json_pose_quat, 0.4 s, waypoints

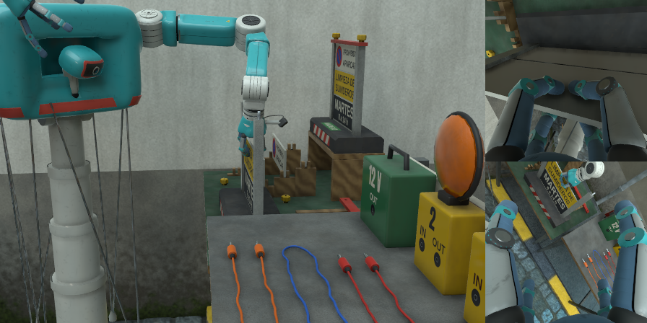R 341 -118 1296, 13 78 -61, 98 -19 -3, 126, tips 0 -73 123, 72 0 123, 0 72 123, -72 0 123. L 374 409 929, -31 18 -93, 94 19 -27, 10, tips 0 13 120, 12 0 120, 0 -11 119, -10 0 119. Base. Camera 1538 -579 1300, -75 61 -25, 64 77 0
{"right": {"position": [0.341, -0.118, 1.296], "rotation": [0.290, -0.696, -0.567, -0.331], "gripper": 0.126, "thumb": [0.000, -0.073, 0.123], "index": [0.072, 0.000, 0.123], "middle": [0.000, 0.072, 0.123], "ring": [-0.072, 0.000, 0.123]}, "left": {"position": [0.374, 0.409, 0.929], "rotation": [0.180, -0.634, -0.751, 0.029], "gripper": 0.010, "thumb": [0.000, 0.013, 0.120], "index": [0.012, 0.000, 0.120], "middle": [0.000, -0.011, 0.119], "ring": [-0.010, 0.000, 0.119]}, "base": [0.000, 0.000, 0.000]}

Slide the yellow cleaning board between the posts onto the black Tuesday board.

{"right": {"position": [0.340, -0.118, 1.296]}, "left": {"position": [0.375, 0.409, 0.929], "gripper": 0.017, "thumb": [0.000, 0.016, 0.120], "index": [0.015, 0.000, 0.120], "middle": [0.000, -0.013, 0.119], "ring": [-0.013, 0.000, 0.119]}}
